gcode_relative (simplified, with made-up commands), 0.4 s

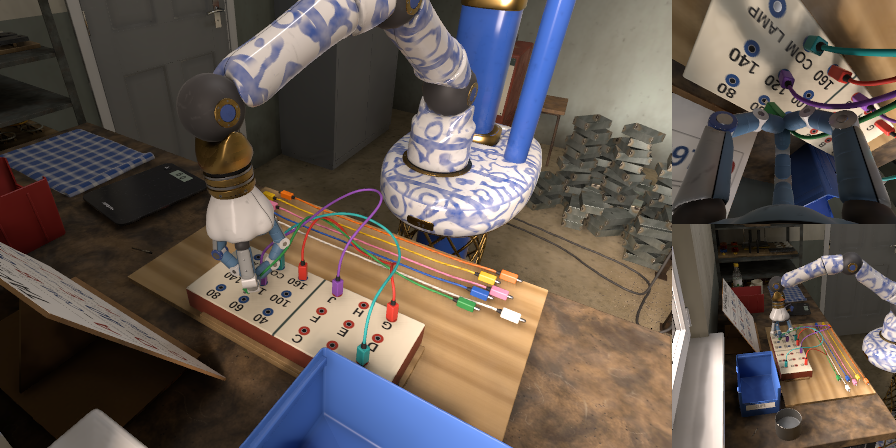R 627 -63 95, -3 14 -99, -17 98 14, 1, tips 0 -8 130, 9 3 133, -9 3 133. Base. Camera 968 263 521, -71 -41 -58, -52 85 3

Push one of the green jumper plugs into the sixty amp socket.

G91 G1 X5.4 Y3.1 Z-10.8 A-0.4 B-0.3 C0.0 S0.0
